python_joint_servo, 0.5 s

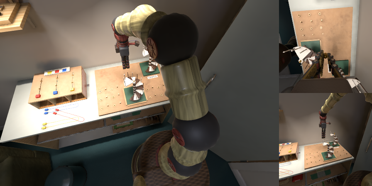R joints -15 17 21 81 0 59 -77, 637 162 246, 1 0 -100, 100 3 1, 13. Torso joints 251. Camera 47 182 876, 49 -10 -87, -19 -98 0
arm.servo_j([-0.260, 0.294, 0.375, 1.418, -0.002, 1.034, -1.337])
arm.gripper.move(0.013)
torso.move(0.251)

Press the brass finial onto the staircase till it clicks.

arm.servo_j([-0.246, 0.020, 0.414, 1.675, -0.003, 1.019, -1.351])
arm.gripper.move(0.000)
